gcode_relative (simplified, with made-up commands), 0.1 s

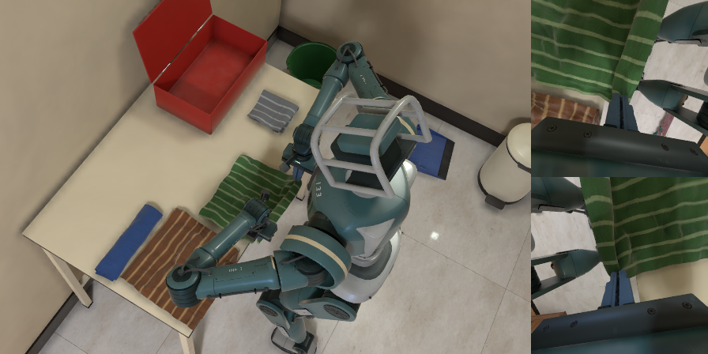R 241 -135 72, -6 11 -99, 100 2 -6, 3. L 247 108 70, -4 -11 -99, -100 0 4, 2. Base. Camera -18 758 1758, 18 -44 -88, -86 -50 7

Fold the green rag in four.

T1 G91 G1 X9.0 Y0.2 Z3.5 A0.1 B1.5 C0.0 S5.5
T2 G91 G1 X8.7 Y0.1 Z3.5 A0.0 B1.5 C0.0 S5.1
